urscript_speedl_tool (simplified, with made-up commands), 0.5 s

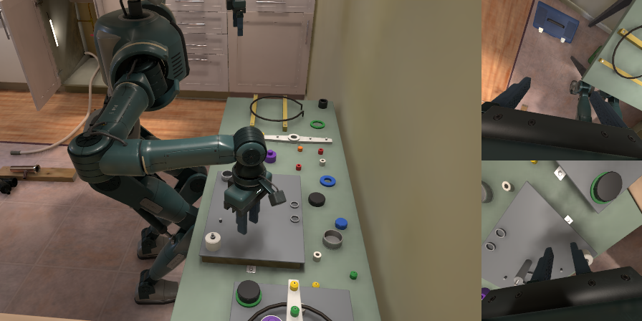R 16 622 613, 0 100 1, -60 0 -80, 33. L -12 491 1592, 0 100 0, 16 0 -99, 110. Base. Camera 741, 0 59 81, 100 0 0

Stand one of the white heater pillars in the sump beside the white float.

right: speedl(in_tool([0.184, -0.130, 0.067, 0.00, 0.00, 0.00]), a=5)
right: rq_move(180)
left: speedl(in_tool([0.000, 0.000, 0.000, 0.00, 0.00, 0.00]), a=5)
left: rq_move(0)
set_base([0.000, 0.000, 0.000])
